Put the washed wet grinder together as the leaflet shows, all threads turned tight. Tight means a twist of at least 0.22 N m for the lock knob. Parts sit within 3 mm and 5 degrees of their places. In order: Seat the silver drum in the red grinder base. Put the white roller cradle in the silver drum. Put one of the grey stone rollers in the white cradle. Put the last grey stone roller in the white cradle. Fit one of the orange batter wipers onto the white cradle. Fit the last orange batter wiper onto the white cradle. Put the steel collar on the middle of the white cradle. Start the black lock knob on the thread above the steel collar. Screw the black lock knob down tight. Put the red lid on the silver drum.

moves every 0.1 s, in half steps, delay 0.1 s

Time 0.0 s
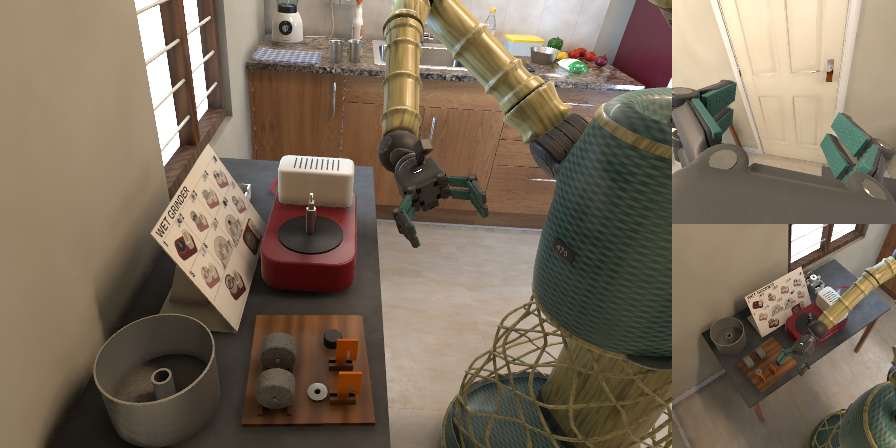C534 R550604407525508404411540480112e551538565

hold
B502500494
B506500480
B511500462
B514499448
R498500504 B516499442
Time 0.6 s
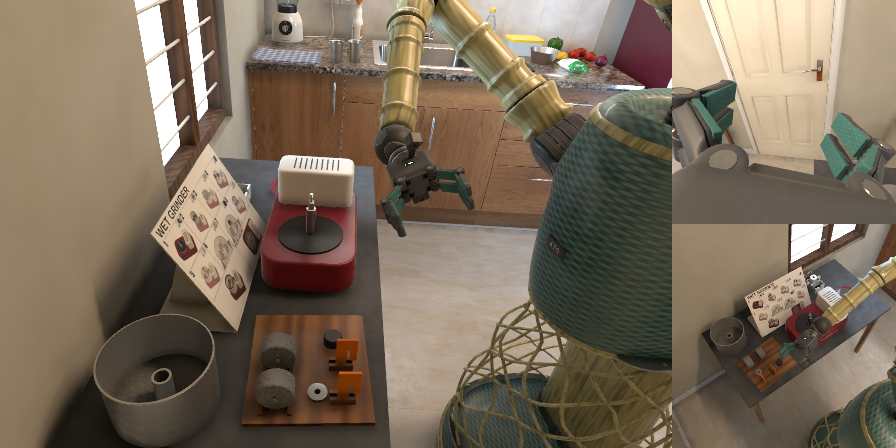C534 R544604416517508402409540487112e555538571

B516499444
B513499454
R500500497 B509500469
hold
R502500493
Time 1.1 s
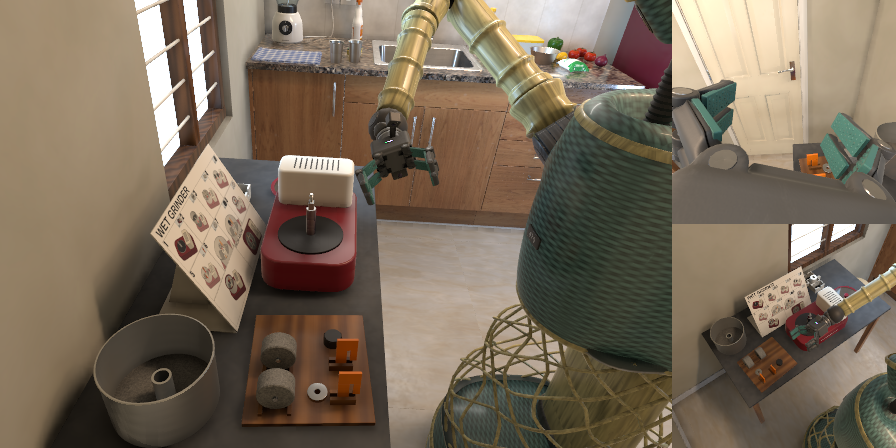C534 R533604437501507400408540502112e572538589

hold
hold
hold
R483492491511506517500
R464486480522512534494
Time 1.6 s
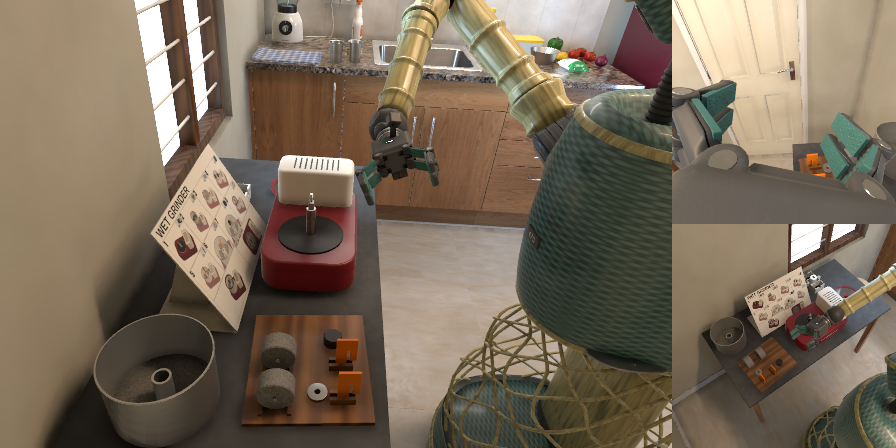C534 R533604436501508400408540502112e572538589

R455494472526512540500
R449508471528512536492
R450518475529512531500
R456520479527510527492
R461520480524506524500e476496473
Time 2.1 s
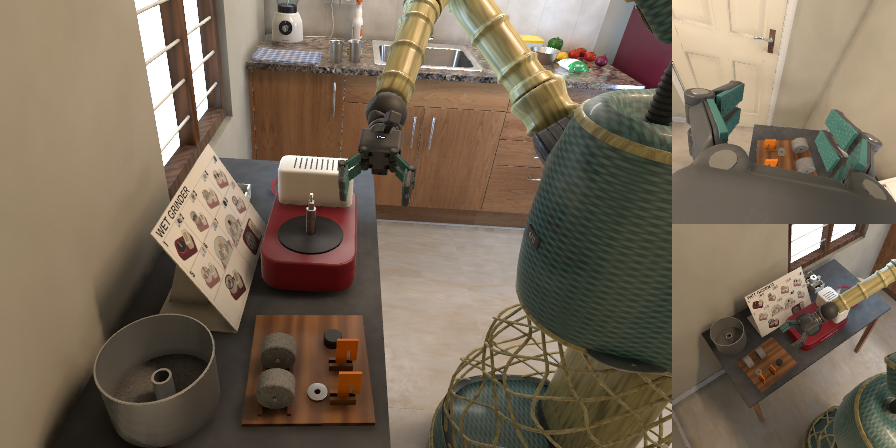C534 R520605429484531406402504519097e571531582

R460520481524506522484e484472454
R457522478526506520500e495444428
R456526473529504521500e506418394
R451528473532504521500e520400363
R446528473534506521482e522406353
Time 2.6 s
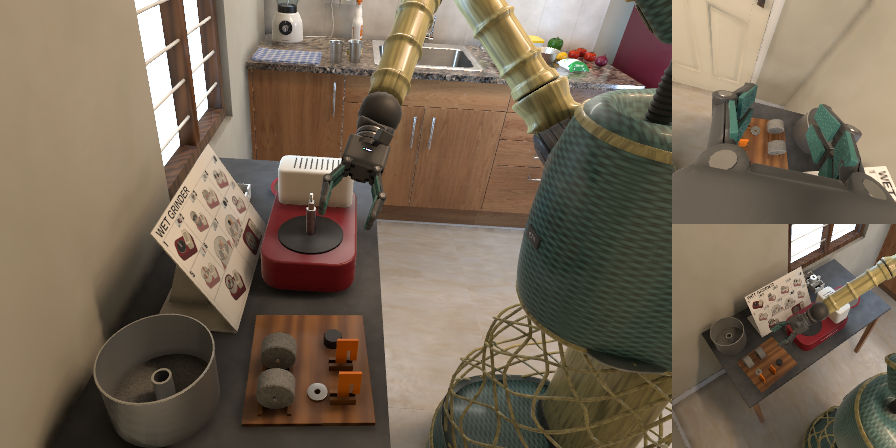C534 R508612423472549417404479520075e568521565

R441532473536504520500e515424354
R438536472538502519500e512436343
R433542466542502518490e507452337
R420550459551504516500e487478337
R411556455555504512500e462512360
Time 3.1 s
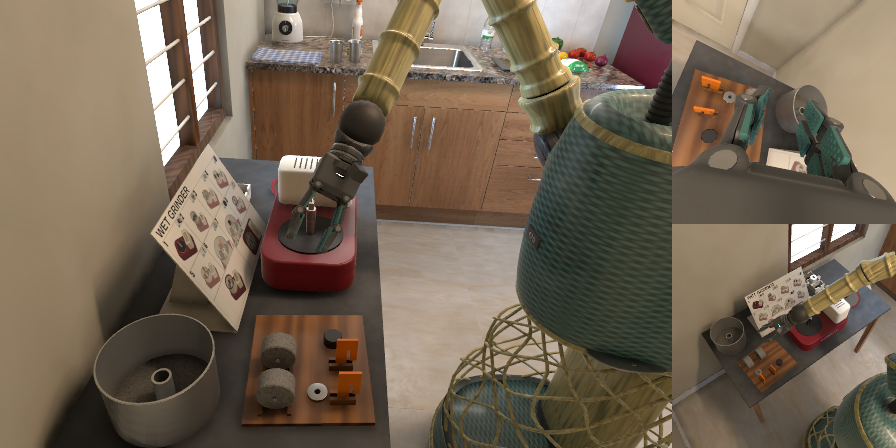C534 R491622415461570440410457509047e568504527

R406560454553502507500e437540387
R406562457548504500500e424562400
R410564456545506495500e422576404
R414568455539508492500e422588404
R418568457531510488500e429594409
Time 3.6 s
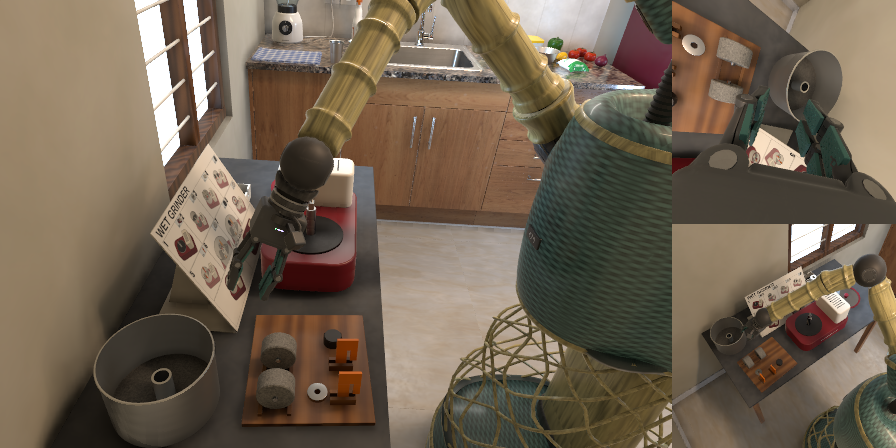C534 R466639403460589479410458490047e549517499

R430568466525510486500e438592421
R452562477516510488500e454576442
R472548487507508492500
R488530494502504496500
R497518500502502499500
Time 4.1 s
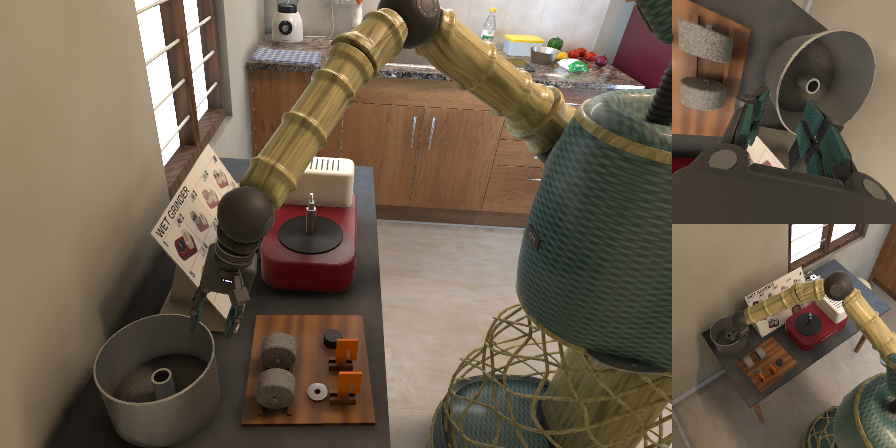C534 R452654397470595497405470491047e534539481

R500508500
hold
R500500500
hold
hold
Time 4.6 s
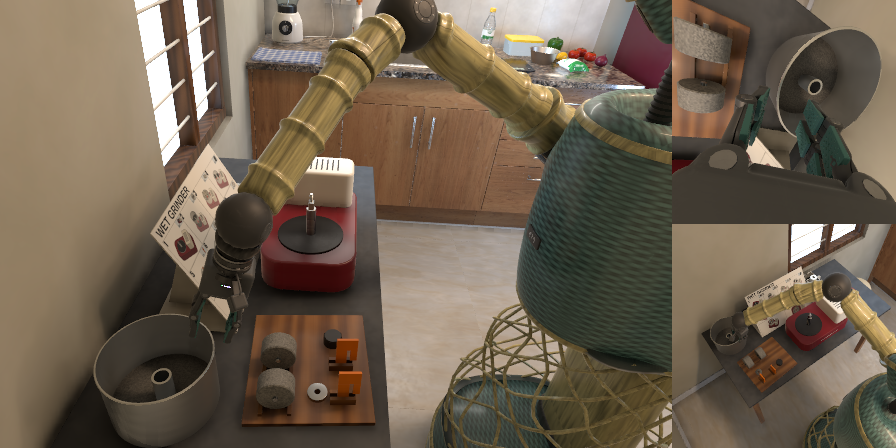C534 R452656397471596498405470492047e533541480

hold
R499512488499500498500
R497526480
R497536477502500499500
R497534480502498499500
R499528486
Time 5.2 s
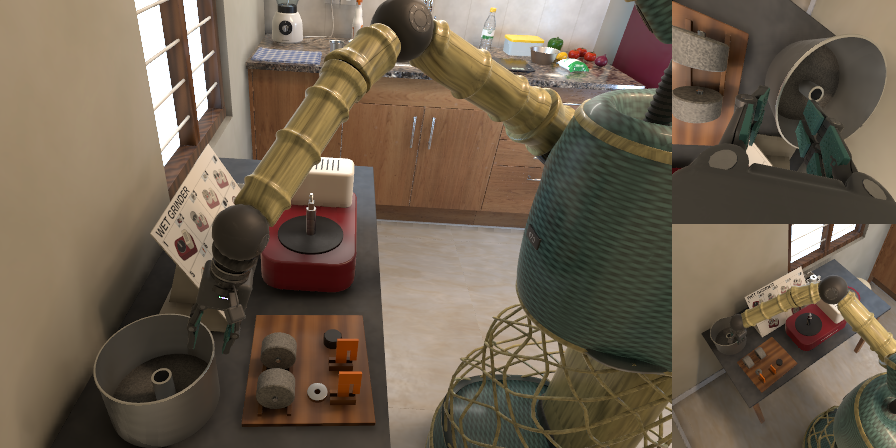C534 R451661393472596498404472492047e531545477

R499528493
R499524496e497512487
R500524497e499510488
R500524500e497512492
R498526501e495512494
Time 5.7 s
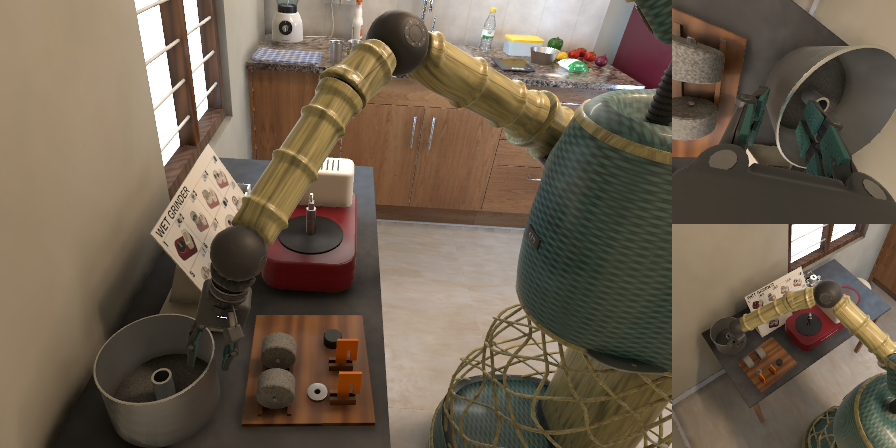C534 R451668391472596497404472491047e529550474

R500530500
R502532499
R502534499
R500536500
R501538502
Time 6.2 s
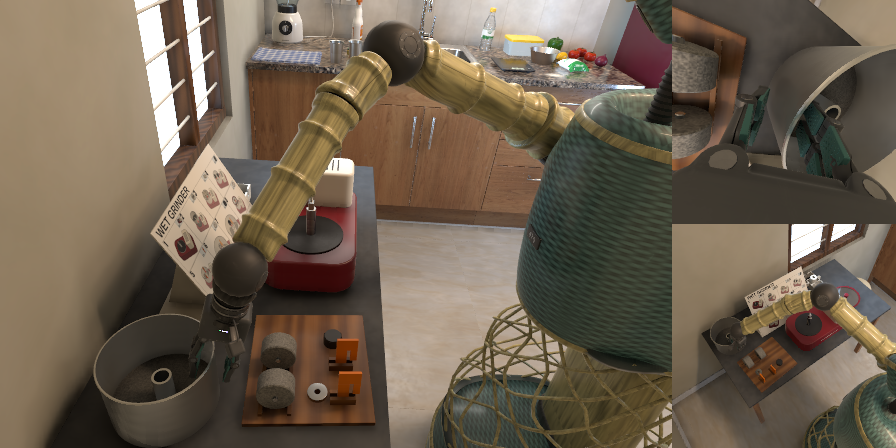C534 R451676391472596497405472491047e527555472

R501536502
R500530500
R500522500
R500510500
hold
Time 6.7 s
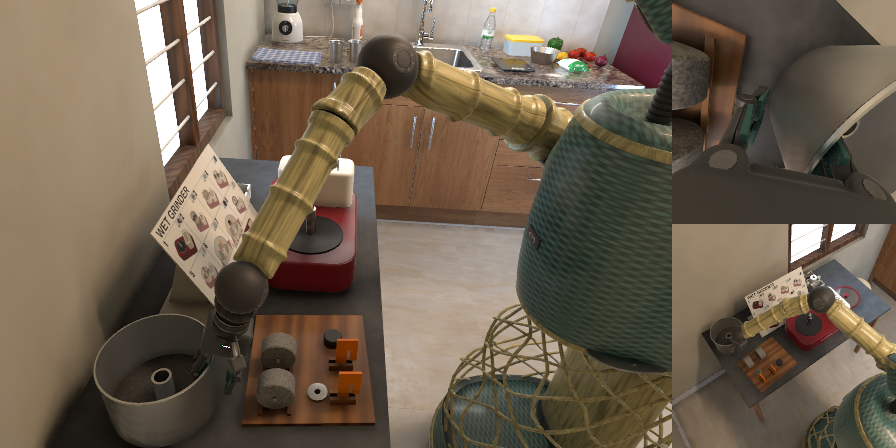C534 R451686391472596497404472491047e526560470

hold
R500500500500500500460
R500500500500500500460
R500500500500500500460
R502498499500500500466
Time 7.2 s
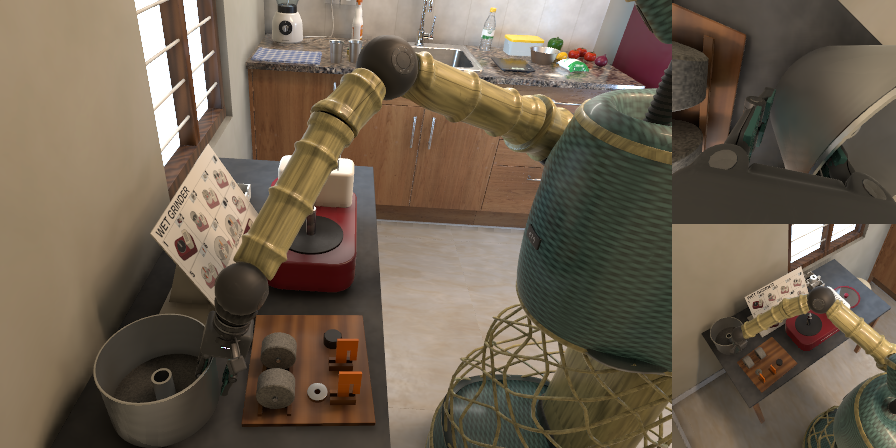C534 R451686391472596497405472491022e525560470

R497498500
R494498499e510486487
hold
hold
R493488498
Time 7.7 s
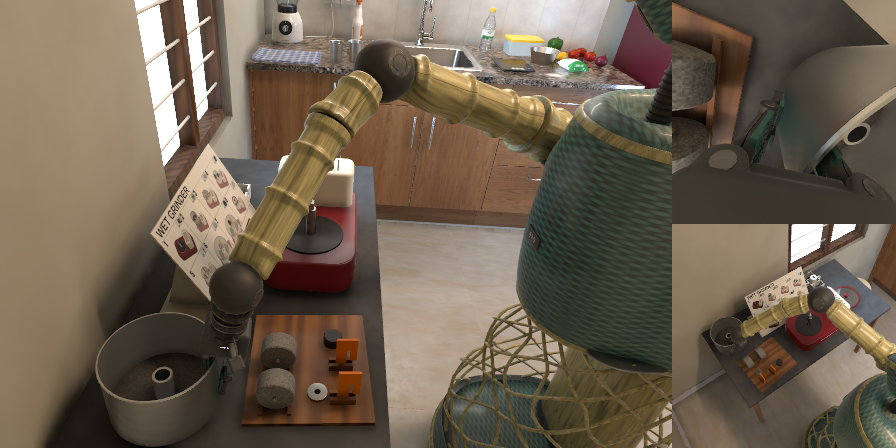C534 R452687391478597498403477490011e524562472

R492478499
R494460499
R497438500
R500418500
R501396502e534424504
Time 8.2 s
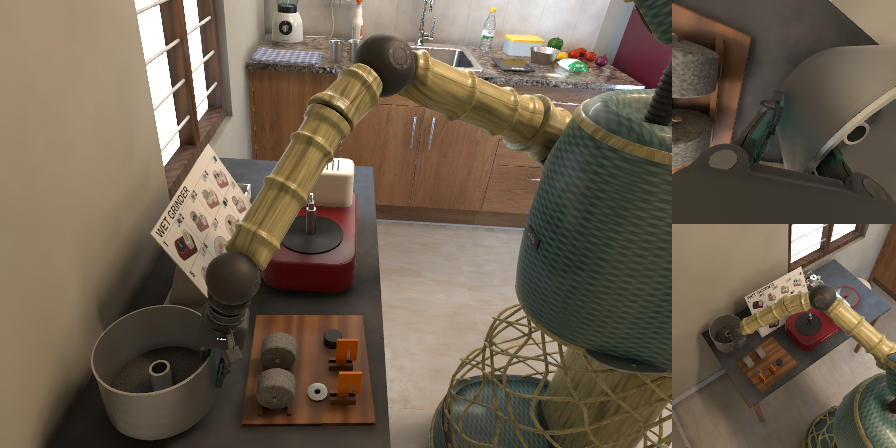C534 R451680391478597498403478490012e525560474

R502380506498502514500e537416509
R505372509e540414515
R510376515499502511500e539418518
R513378520499504511500e543418525
R515380526e546416530
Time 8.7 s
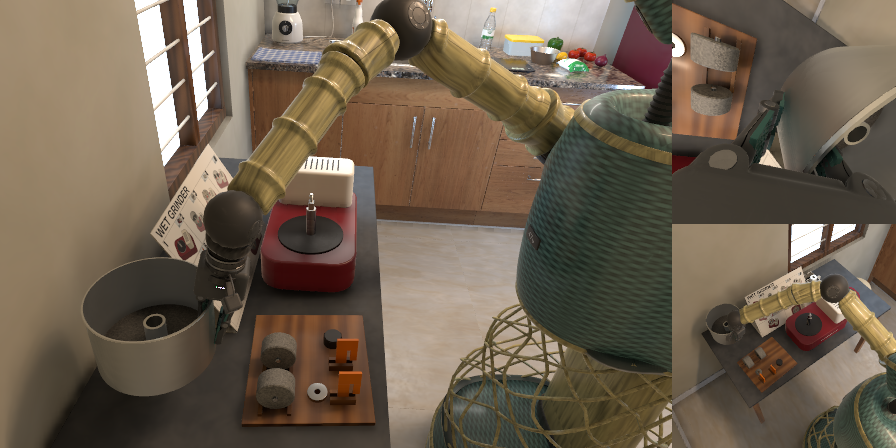C534 R453652394478598499403478492012e531544480

R520380532499504511500e550418535
R526384540499504511500e552418541
R529390551499504511500e557416550
R537402560499504511500e559420556
R543410571499504511500e563422565
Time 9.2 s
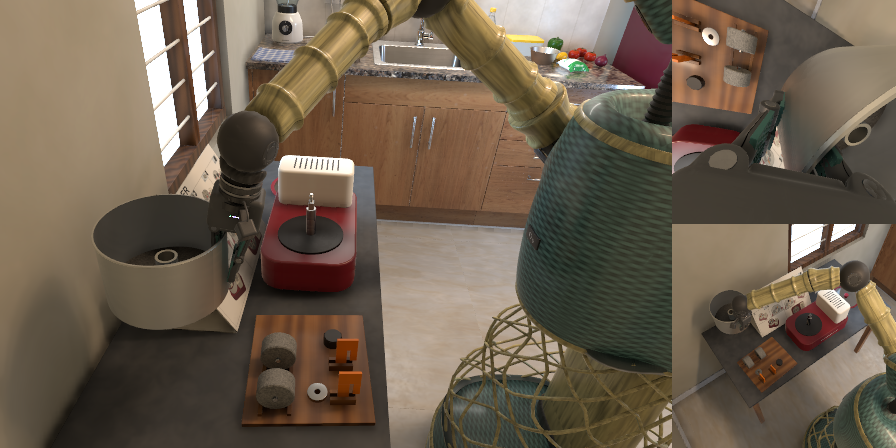C534 R460625405479598499402479495011e541527492

R549424579499504511500e566426568
R553436583499506511500e567432572
R556452588500506510500e568438574
R559464591500504510500e569446575
R560476593500504510500e569452575
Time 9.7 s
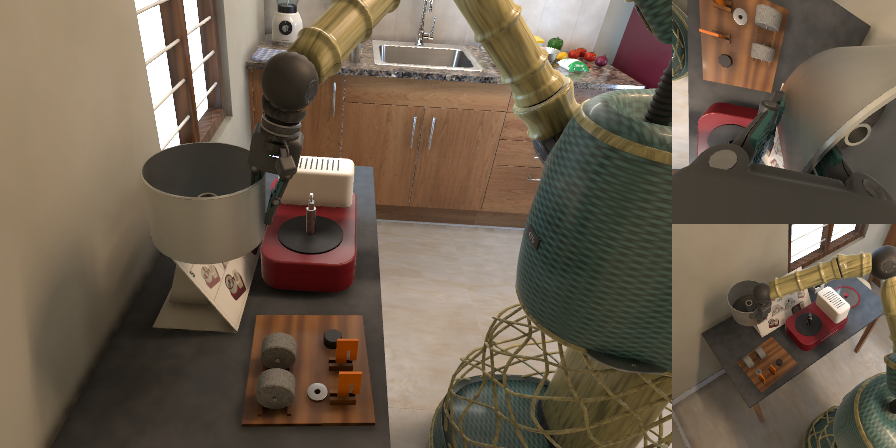C534 R474611427480598500402480500011e555512513

R560486596500504510500e571456574
R560492596500504510500e571462571
R561498594500504510500e570466570
R560500593501504512500e571470569
R560500596501504512500e574474569
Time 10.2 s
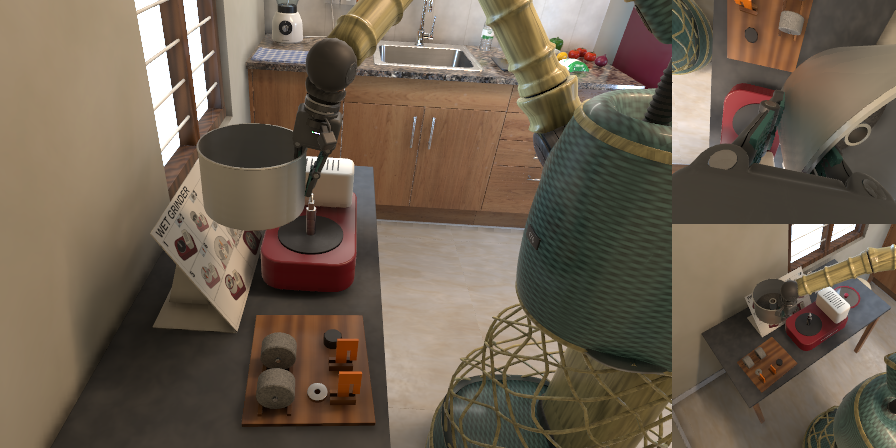C534 R490612452481598501402481503011e569505535

R561502594500504510500e574482569
R560504593500504510500e575484566
R557506590500504510500e575488563
R555508584e572492560
R551510575501502512500e568496551
